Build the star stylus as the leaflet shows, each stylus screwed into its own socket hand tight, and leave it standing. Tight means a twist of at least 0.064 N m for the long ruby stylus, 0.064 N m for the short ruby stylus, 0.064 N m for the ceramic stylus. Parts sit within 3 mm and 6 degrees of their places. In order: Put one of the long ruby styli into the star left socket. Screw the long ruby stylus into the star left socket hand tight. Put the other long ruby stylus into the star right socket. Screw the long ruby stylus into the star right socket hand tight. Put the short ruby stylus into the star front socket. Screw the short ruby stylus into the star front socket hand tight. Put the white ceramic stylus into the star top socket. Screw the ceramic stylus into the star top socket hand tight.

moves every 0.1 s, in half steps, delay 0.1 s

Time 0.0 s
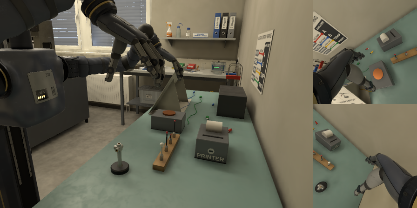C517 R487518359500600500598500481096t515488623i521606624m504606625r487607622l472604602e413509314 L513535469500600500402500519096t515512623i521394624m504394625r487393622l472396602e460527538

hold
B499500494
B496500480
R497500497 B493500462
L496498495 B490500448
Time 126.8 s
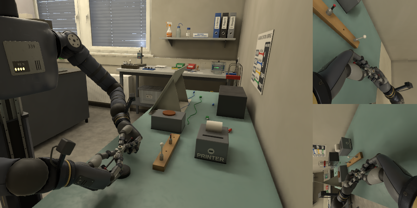C517 R471578373527500596569569480005t515538624i524557625m507557625r490540563l479539557e361552320 L476578389479500402417447518004t515463624i524445625m506443625r490457556l478458550e444562517

R502500499531502604500
R503500498531502609500t501510497i499494498m499494498r500500497l500500498
R502502499533500612500t501512496l500500498
R502502499533500612500t501514495i499493497m500494497r499501497e605472540
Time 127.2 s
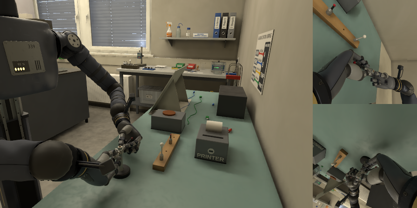C517 R471578373528501596498600500004t515537624i524557625m506557625r491540560l479539554e376540317 L476578389479500402417447518004t515463624i524445626m506443625r490457556l478458550e444562517

R502500499531500600500i498494498l500501498
R502500499524500580500t502514495m500495498
R500500500517500550500t501507498i499497499m500497499l500501500
R500500500506500515500t500499500i500499500m500499500r501499501l500499501
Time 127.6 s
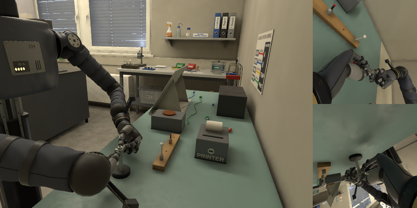C517 R472578373528502596435574518004t515538624i524557626m506557625r490541557l479540552e396536327 L476579389479500402417447518004t515463624i524445625m506443625r490457556l478458550e444562517

R500500500493500474500t500498501i500501500m500501500
R499502498480500431500t500497500i500502500m500502500
R497502499471498404500l501500500e409506441
R498500501467498392500
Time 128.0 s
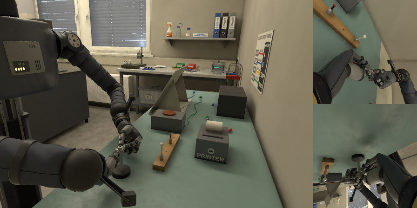C517 R472578373528501596461591511009t515534624i524558626m506558625r491540558l479539553e392537324 L476578389479500402417447518004t515463624i524445626m506443625r490457556l478458550e444562517

R498498501465500389500
R498498501467500388500
R500498500467498392500
R500500500470500402500t500501500e431554516
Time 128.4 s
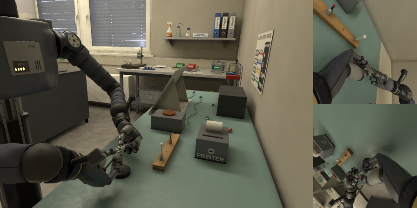C517 R471578373527501596541590488010t515534624i524559626m506559625r491540558l479539553e371542316 L476578390479500402417447518004t515463624i524445626m506443625r490457556l478458550e444562517

R500500500474500409500t500502501i499496500m500497500r499500507l500500506
R500500500476500420500t500504501i499498500m500499500r499500508l500500507
R500502500481502433500t500505500
R500502500490502462500t500506500i500499499m500501500
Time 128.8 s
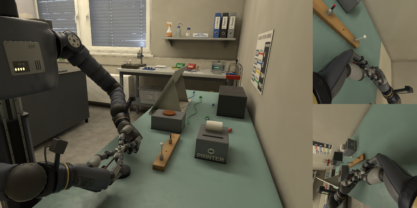C517 R471578373527502596587543475007t515536625i524559626m506558626r490540565l479539559e359556323 L476578390479500402417447518004t515463624i524445625m506443625r490457556l478458550e444562517

R500500500499502494500t501504499i500495499m500498499
R502498499510502531500t501508497i499492498m500495498r500501498l500500498
R503498501520500560500t501512495i498490497m500492497r500500497
R500500500522500577500t501510496i498492497m500494497l501500497
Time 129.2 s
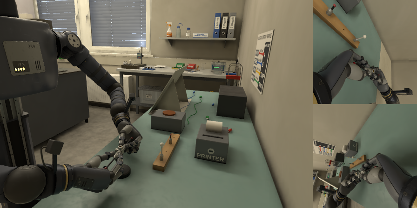C517 R471578373528501596584549476005t514538625i524558626m506558625r490540565l479539559e357559325 L476578390479500402417447518004t515463624i524445625m506443625r490457556l478458550e444562517

R499500498526500591500t503510497i499494498r500500497l501501497
R501500497531502600500r500500497e568430474
R503500498532502606500t503511497r500500497l500500498
R503500498532500610500t503513496i498494498m499494498r500500497l500500498
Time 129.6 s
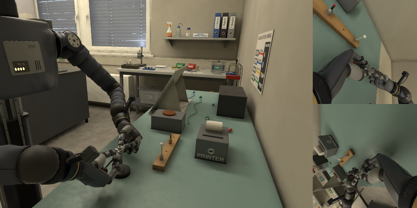C517 R471578373528500596531595491004t514538625i524556626m506557625r490540562l479540555e369543316 L476578389479500402417447518004t515463624i524445626m506443625r490457556l478458550e444562517

R502502499533500612500t504515495i498493497m499493497l500500498
R502502499534500609500r500501497l500501498
R502500499529500594500l500501498
R500500500522500572500m500495498r500501498l500501498
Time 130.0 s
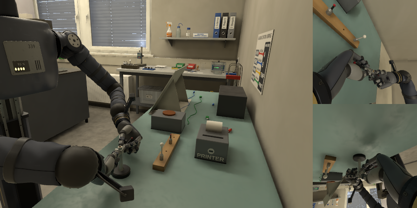C517 R472578373528501596451586513003t514538625i524556625m506555625r490540558l479540553e389536322 L476578389479500402417447518004t515463624i524445626m506443625r490457556l478458550e444562517

R500500500514500541500r500501498
Rt503512495m500496498l500501499
R497502499501500502500t503510497i498493498m500497499r499501499
Rr499502499
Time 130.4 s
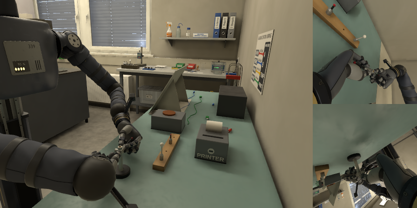C517 R472578373528501596431570519003t514538624i524557626m506556625r490541556l478541551e399536330 L476578389479500402417447518004t515463624i524445626m506443625r490457556l478458550e444562517

Rt503513496m500496499
R500500500499500498500t502507498i499496499m500498499r500501500
R498500501496502493500t500501500i500500499m500500499r500499500e489494485
R498500501491504471500t500499500i500502500m500502500e463494466
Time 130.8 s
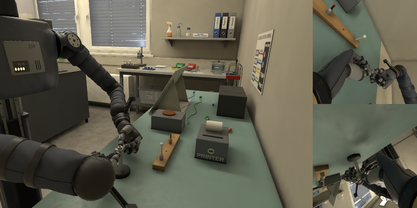C517 R472578373528501596432571519004t514538625i524557626m506555625r490543556l478542551e399536329 L476578389479500402417447518004t515463624i524445625m506443625r490457556l478458550e444562517

R498500501479502434500t500498500i500503500m500503500r500499500
R497502499470500405500t500498499i500503500m500504500
R497500499464498392500
R500498500464498390500m500501500e405520466
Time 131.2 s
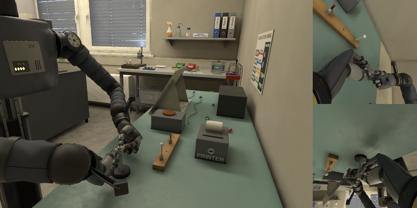C517 R471578373530501595480598505010t514534625i524560626m506559625r490542556l478542551e385536320 L476578389479500402417447518004t515463624i524445626m506443625r490457556l478458550e444562517

R500498500463498388500m500499500
R500498500466500393500r500500501
R500498500470500405500t500499500i500499500m500500501r500499504l501498502
R500500500472500413500t501500501i499497500m501500501r500499508l501497507
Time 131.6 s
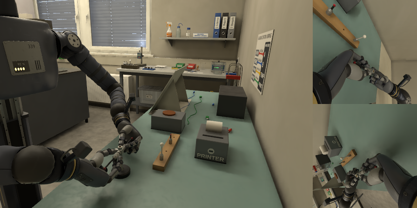C517 R471578374529501596557580482010t514535624i525561626m506559625r490542557l478542551e366543315 L476578389479500402417447518004t515463624i524445626m506443625r490457556l478458550e444562517

R502502499475500422500t501504501i499494500m501501501r500499509l501498508
R503502501478500432500i499499499
R500502500488502458500t500506500m500501500
R499502498498502492500t500503499i500497499m500498499
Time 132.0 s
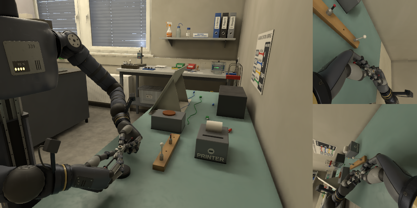C517 R471578374529502596589535472007t515537625i524559626m506560626r490540566l479539559e356560326 L476578390479500402417447518004t515463624i524445626m506443625r490457556l478458550e444562517

R500500500508500527500t500506497i499493499m500496498r500500499l500500499
R501500502520500556500t501510496i499491498m500493497r500500497l500500497e531424437
R502500499524502571500
R501500497527502586500r500500497l501500497
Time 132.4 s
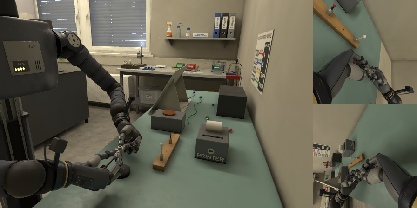C517 R471578374530501596577559476005t514538624i524557625m507559625r490540564l479539558e358554321 L476578389479500402417447518004t515463624i524445625m506443625r490457556l478458550e444562517

R501500497531502597500t502511497r500500497l501501498
R501502497534502605500i498495499l501501498
R502502499534500609500t503512496r500500497l500500498
R502502499535500611500t503514495i498494498l500500498
